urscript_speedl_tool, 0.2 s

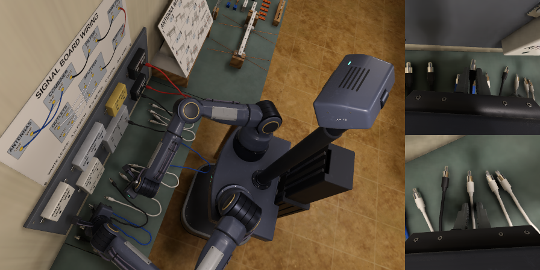R -132 1170 274, -35 90 26, 61 0 80, 15. L -257 1121 153, -38 78 50, 46 -31 83, 12. Base. Camera 1985, 14 91 40, 99 -15 0

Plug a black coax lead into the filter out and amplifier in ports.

speedl(in_tool([0.000, 0.000, 0.000, 0.00, 0.00, 0.00]), a=5) # right
rq_move(205) # right
speedl(in_tool([0.000, 0.000, 0.000, 0.00, 0.00, 0.00]), a=5) # left
rq_move(254) # left
set_base([0.000, 0.000, 0.00])
